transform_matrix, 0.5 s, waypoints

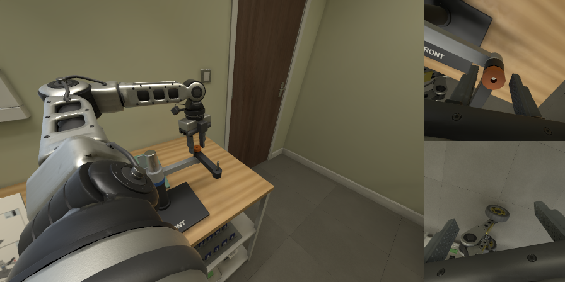R 100 -499 792, 0 0 -100, -87 -50 0, 110. L 308 482 1002, 0 0 -100, 97 24 0, 46. Base. Head 55 30. Camera 92 74 1293, 50 71 -50, 82 -57 0
right matrix: 0.501 -0.866 -0.001 0.100 -0.866 -0.501 -0.002 -0.499 0.001 0.002 -1.000 0.792; gripper: 0.110
left matrix: -0.243 0.970 -0.002 0.308 0.970 0.243 -0.004 0.482 -0.004 -0.003 -1.000 1.002; gripper: 0.046
base: 0.000 0.000 0.000
head: 0.960 0.522

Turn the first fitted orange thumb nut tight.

left matrix: -0.983 0.185 -0.001 0.308 0.185 0.983 -0.010 0.482 -0.001 -0.010 -1.000 1.002
